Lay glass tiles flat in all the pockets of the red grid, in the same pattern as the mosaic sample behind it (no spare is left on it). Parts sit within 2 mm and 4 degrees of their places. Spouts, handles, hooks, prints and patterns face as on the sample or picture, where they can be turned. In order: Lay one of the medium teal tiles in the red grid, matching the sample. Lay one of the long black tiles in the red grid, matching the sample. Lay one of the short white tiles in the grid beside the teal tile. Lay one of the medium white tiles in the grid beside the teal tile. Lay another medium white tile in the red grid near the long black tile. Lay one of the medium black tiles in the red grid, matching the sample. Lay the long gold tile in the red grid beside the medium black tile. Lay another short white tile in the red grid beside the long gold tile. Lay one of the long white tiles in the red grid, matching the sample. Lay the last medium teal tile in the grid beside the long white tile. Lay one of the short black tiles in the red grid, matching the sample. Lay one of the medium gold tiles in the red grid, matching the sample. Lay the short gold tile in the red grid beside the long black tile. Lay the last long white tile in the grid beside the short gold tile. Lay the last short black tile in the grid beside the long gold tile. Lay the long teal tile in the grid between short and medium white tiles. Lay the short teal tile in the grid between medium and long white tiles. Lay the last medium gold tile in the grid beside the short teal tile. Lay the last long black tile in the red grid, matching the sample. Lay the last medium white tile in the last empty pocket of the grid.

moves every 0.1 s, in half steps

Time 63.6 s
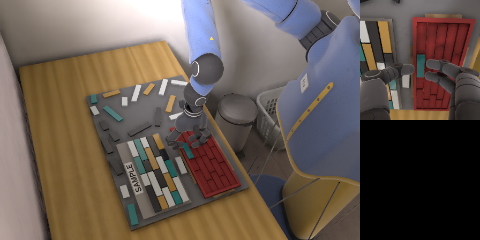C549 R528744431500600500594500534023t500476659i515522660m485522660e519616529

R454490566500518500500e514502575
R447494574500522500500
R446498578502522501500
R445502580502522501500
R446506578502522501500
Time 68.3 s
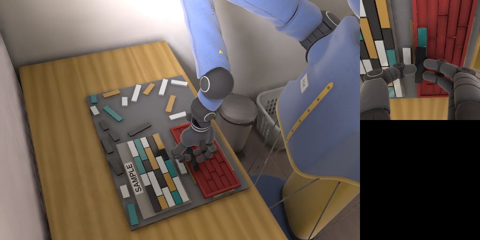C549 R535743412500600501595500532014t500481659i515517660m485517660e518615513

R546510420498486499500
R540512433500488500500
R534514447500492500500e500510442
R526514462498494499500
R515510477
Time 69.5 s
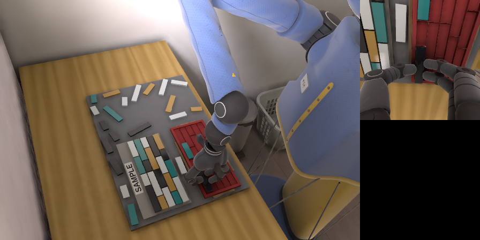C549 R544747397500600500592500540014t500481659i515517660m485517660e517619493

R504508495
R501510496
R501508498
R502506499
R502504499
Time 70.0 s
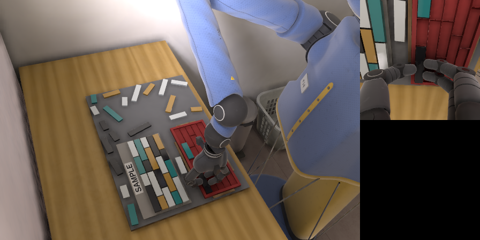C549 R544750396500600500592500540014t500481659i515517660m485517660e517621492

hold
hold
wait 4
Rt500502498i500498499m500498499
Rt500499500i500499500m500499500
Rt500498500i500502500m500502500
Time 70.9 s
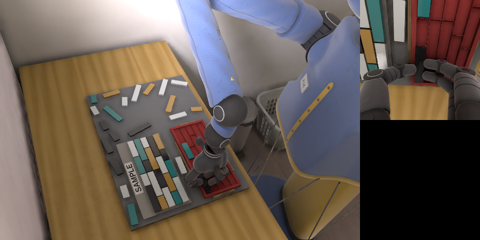C549 R544750396500600500592500540014t500480659i515517660m485517660e517621492

Rt500498500
Ri500503500m500503500
hold
R502494499t500499500i500502500m500502500
R502486499
R494476498
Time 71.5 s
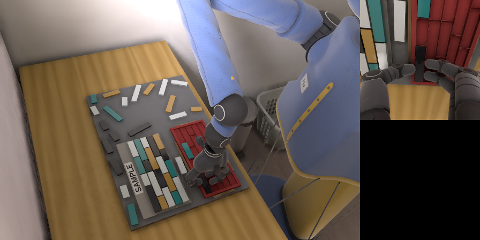C549 R544749396500600500592500540020t500478658i515520660m485520660e517620492

R479468494
R457470490500502500500
R434478485e505488506
R415488484
R404494480
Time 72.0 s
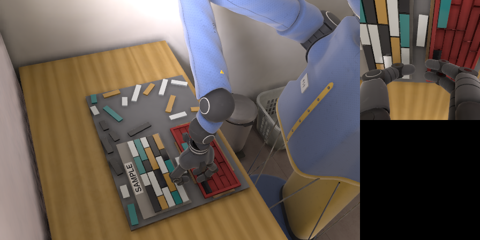C549 R530743394501600500592500539020t500478659i515521660m485521660e518617494

R398498479499502502500
R395498480
R395500480501502502500e500508477
R396502478e501510469
R398506479e499516468
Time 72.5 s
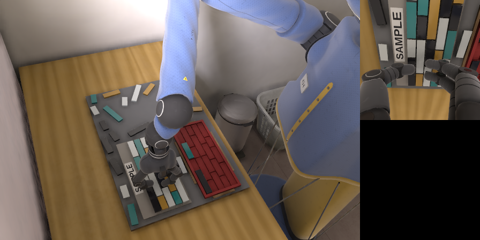C549 R501743389501600500593499538020t500478659i515521660m485521660e518619490

R403510482499502502500e497520468
R417512484
R435514487
R457514490
R477510493
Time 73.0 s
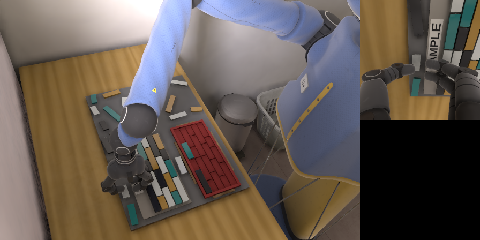C549 R480747385501600500593499537020t500478659i515521660m485521660e517624482

R490504497
hold
R501498498
hold
hold
hold
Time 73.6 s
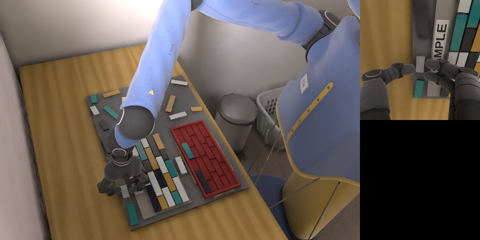C549 R478748385500600500593500537020t500478659i515521660m485521660e517625481

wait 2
R502506499
R504514499
R502516499
R502512499t500505500i500495500m500496500
R502506499t500506500m500495500
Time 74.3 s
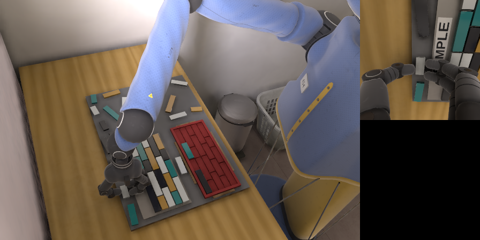C549 R478751385500600500593500537019t500479659i515520660m485520660e516627481

R502502501i500495500m500495500
R502500501t500499500i500499500m500498500
Rt500501498i500498498m500498498
Rt500503497i500497498m500497498
Rt500504497i500497498
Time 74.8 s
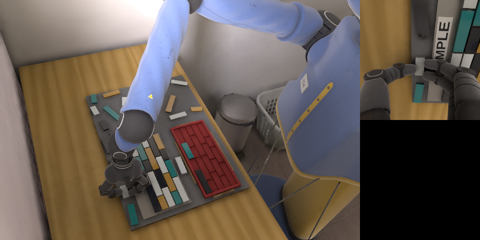C549 R478752385500600500593500537014t500481658i515517660m485517660e516627481

hold
R502490499
R504480501
R515470506
R532466513
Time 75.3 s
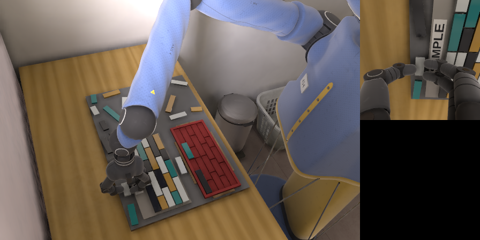C549 R480747386500600500593500537014t500481658i515517660m485517660e517625482

R552466523500498500500
R569474535e503472547
R586482542500498500500
R595486544
R597492547
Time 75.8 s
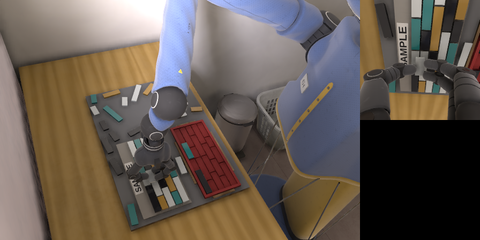C549 R501742396499600499592501538014t500481658i515517660m485517660e517618496

R595498546501498498500
R595502544e500494542
R597504545e502492536
R592508543
R584512539502498499500
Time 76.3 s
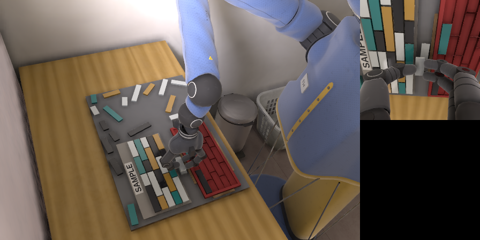C549 R526744409499600499592501539014t500481658i515517660m485517660e518615508

R572516531
R553516524
R533512514
R519506508
hold
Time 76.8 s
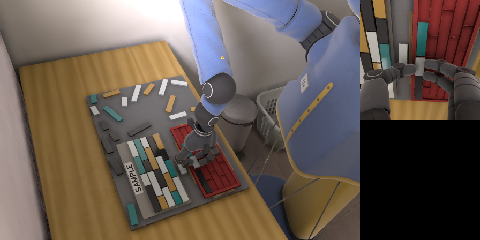C549 R536747414499600500592501540014t500481658i515517660m485517660e517617510

R504500499501500498500
hold
hold
hold
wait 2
R501504496
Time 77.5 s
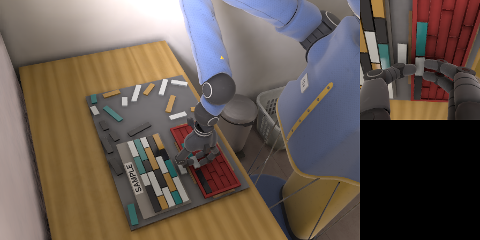C549 R537747414500600500592500540014t500481658i515517660m485517660e517618511

R501508496500502500500
R501508496
R501508496
R502506499
R502502499
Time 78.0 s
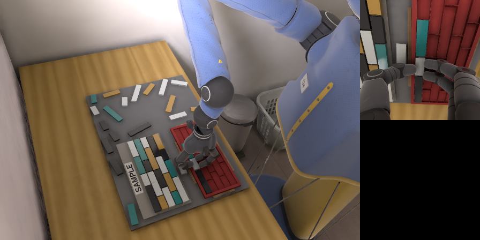C549 R537750413500600500592500539014t500481658i515517660m485517660e516620510

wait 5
Rt500502499i500498499m500498499
Rt500501500i500499500m500499500
Rt500498500i500502500m500502500
hold
Ri500503500m500503500
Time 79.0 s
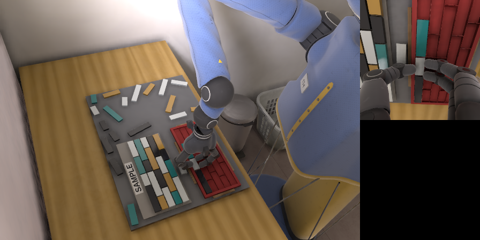C549 R536750413500600500592500539017t500479658i515519660m485519660e516620510

hold
R502494499t500497500i500503500m500503500
R502486499i500503500m500503500
R501476502500502500500
R500470508500508500500e510480517
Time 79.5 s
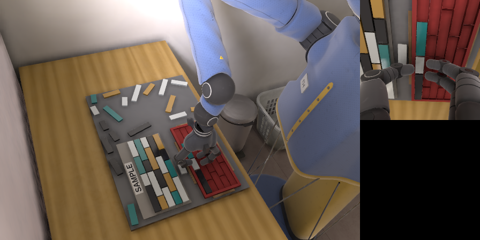C549 R536746414500600500593500538024t500476658i515522660m485522660e517618511

R497472518500516500500
R494480527500524500500
R489488536500530500500
R490496543500534500500
R488498547502538501500
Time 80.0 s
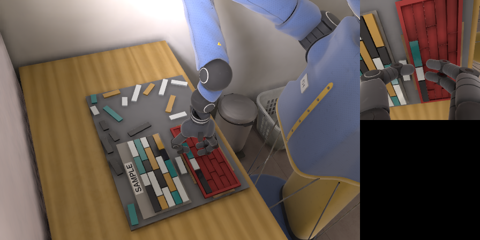C549 R534743424500600499599500512024t500476658i515523660m485523660e518616522

R488498547502538501500
R489498545500538500500
R488498547500538500500e506508552
R488498547502538501500e506504550
R488498547502538501500e508506552
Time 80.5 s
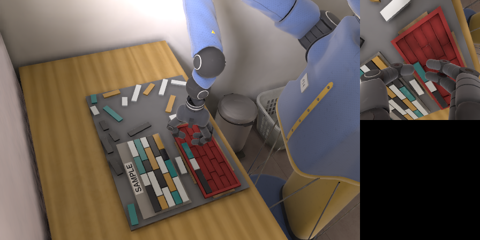C549 R530743437500600500597500476024t500476658i515523660m485523660e519618536

R490498547500536500500e509510555
R490498547500536500500e511508555
R488498547502538501500
R489498545502538501500
R490498543500536500500
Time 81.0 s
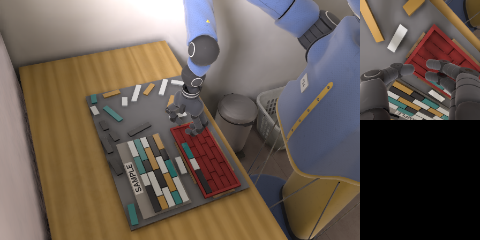C549 R527743450500600500582500443024t500476658i515523660m485523660e522620550

R489498545500536500500
R488498547500538500500
R490502547502538501500e518502547
R491506545502536501500e525478536
R490508541502534501500e523478534
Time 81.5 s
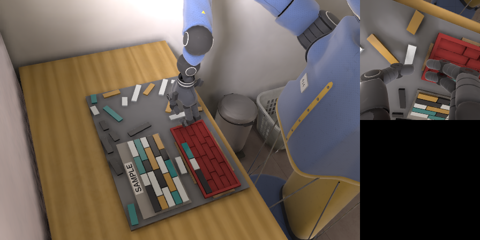C549 R523744463500600500558500418024t500476658i515523660m485523660e527620563

R490510535500530500500e516500532
R492514529500524500500e509514532
R494514519500516500500
R499510510500510500500
R501502504
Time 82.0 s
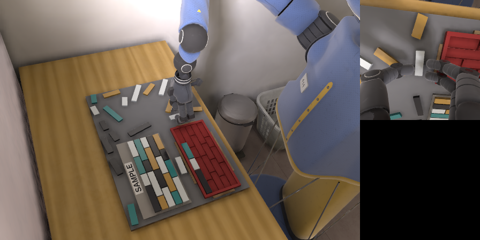C549 R521748470500600499543500410024t500476658i515523660m485523660e530621569

hold
R502498499
hold
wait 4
R503506497
R503514497
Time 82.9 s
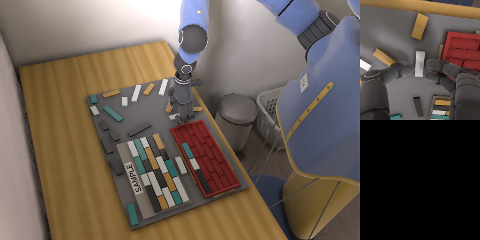C549 R521749470500600500543500410024t500476658i515523660m485523660e529622569

R502516499
R502510499t500505501i500496500m500496500
R502506499t500506501i500495500m500495500
Rt500506500i500495500m500495500
Ri500495500m500495500
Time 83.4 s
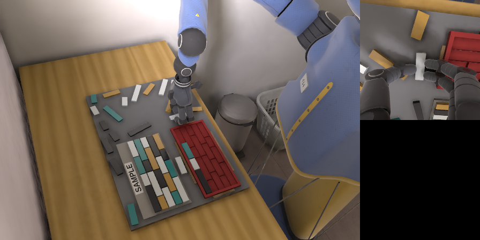C549 R522752470500600500543500410015t500481659i515518661m485518660e528624569

Rt500498500i500499500m500499500
Rt500500499i500498499m500499499
Rt500502497i500498498m500498498
Rt500503498i500497498m500497498
R501490498i500497499m500497499
R501480496t500504499
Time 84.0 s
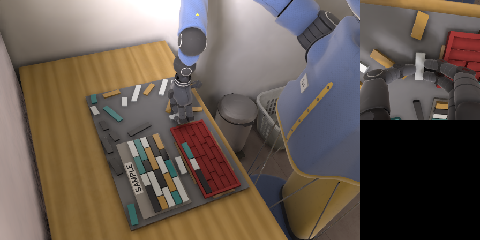C549 R521751470500600500543500410014t500480658i515517660m485517660e529624569

R504470495502496501500t500504498
R502466492502488501500t500505498i500497499m500497499
R502468486500480500500m500496499e507476492
R503474482500474500500
R504480478500468500500
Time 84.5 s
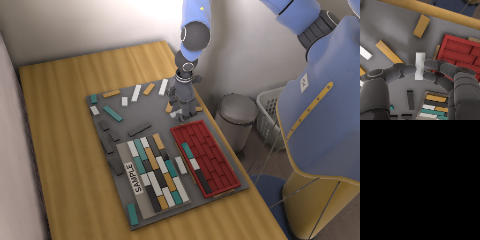C549 R522743467500600500558500418014t500481659i515517660m485517661e530617567

R505488476500462500500
R503492476500462500500
R502496478500462500500
R502498478500462500500e495494480
R505498476500462500500
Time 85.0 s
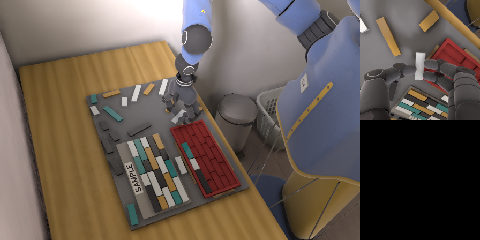C549 R522742461500600500583500444014t500481659i515517660m485517661e528615561

R505498476500464500500
R503498476500462500500
R503498476500462500500
R504498478500464500500e495494480
R504498478500462500500
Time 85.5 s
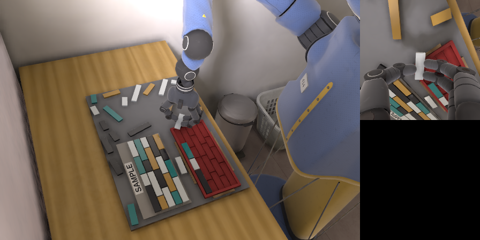C549 R523742455500600500597500477014t500481659i515517660m485517661e527613555

R503496476499462502500
R503496476500462500500
R503498476500462500500
R505502476500462500500e495496480
R504504478500464500500e496496478
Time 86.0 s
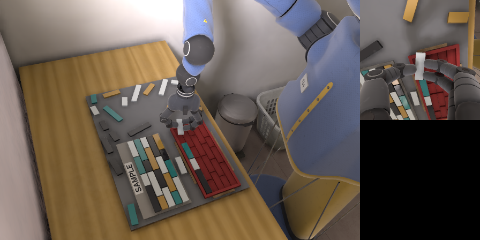C549 R523743449500600500599500513014t500481659i515517660m485517661e525612548

R504506478500466500500
R504510478500466500500
R503514482500472500500
R501514488499480502500
R502510492499488502500
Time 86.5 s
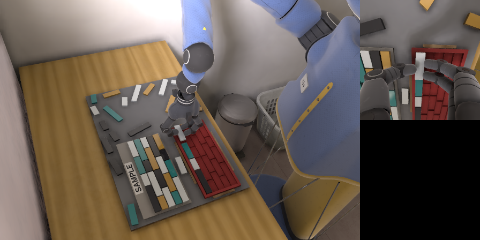C549 R523747445499600500593501538014t500481659i515517660m485517661e523613542

R502506494500494500500
hold
R502500499
hold
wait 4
R503502497500498500500
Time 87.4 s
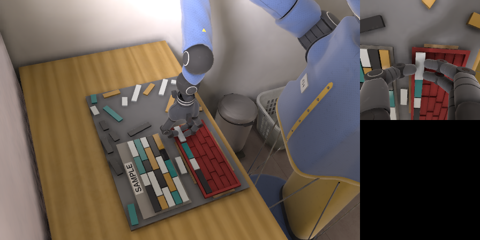C549 R523747445500600500592500539014t500481659i515517660m485517661e523613541

R503506497
R502506499
R502506499
R502504499
R501502498m500495497
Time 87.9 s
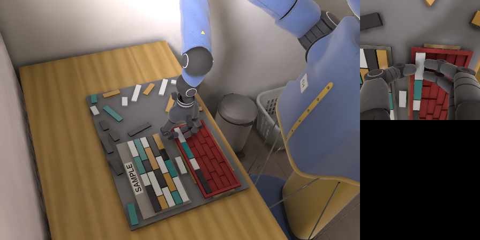C549 R523750444500600500592500540014t500481659i515517660m485517661e522615541

hold
hold
R503498497
hold
R502498499
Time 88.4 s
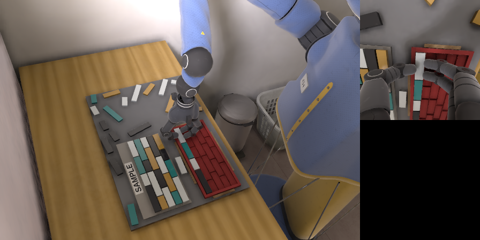C549 R523750444500600500592500540014t500481659i515517660m485517660e522615541

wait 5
Rt500502499i500498499m500498499
Rt500500499i500499500m500499500
Rt500498500i500502500m500502500
Rt500498500
Rm500503500
hold
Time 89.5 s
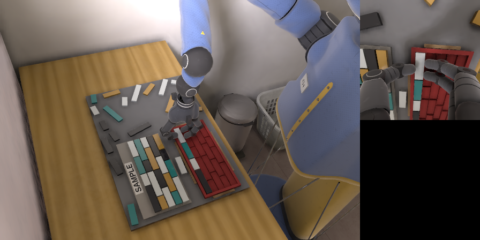C549 R523750444500600500592500540018t500479659i515519660m485519660e522615541

R502494499t500497500i500504500m500504500
R502486499
R501476504500498500500e511480512
R502468515500492500500e516476523
R503468534500486500500
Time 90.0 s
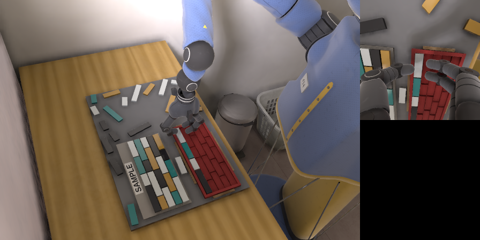C549 R523745447500600500590500544024t500476659i515522660m485522660e524611543

R501478552500478500500
R501488569500472500500
R502494580500468500500e533496578
R501498584502464501500
R500498585502464501500
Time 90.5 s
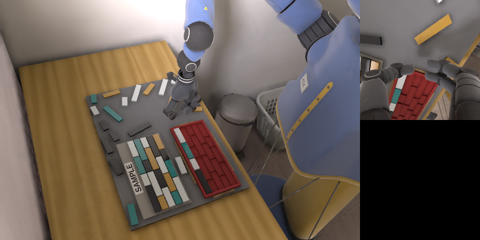C549 R523743468499600500573501568024t500476659i515522660m485523660e532609563

R503498584502466499500
R502496586502464499500e544502584
R501496584500464500500e549504581
R503498584500466500500e551510582
R502500586502466501500
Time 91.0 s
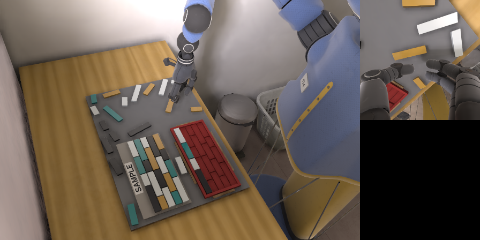C549 R523743492500600499547501588024t500476659i515522660m485523660e545611586

R500500585502464501500
R501506582502466499500
R500508577502468501500e548520564
R501510567502472501500e543518554
R501500502500498500500
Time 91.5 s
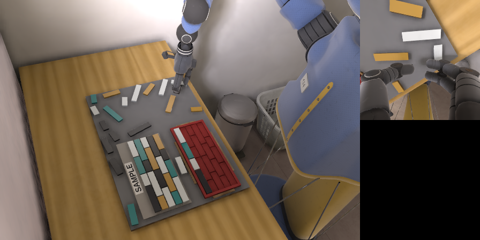C549 R523744504500600500531500595024t500476659i515523660m485523660e554614598

R503500503500498500500
hold
hold
hold
R500500527500488500500
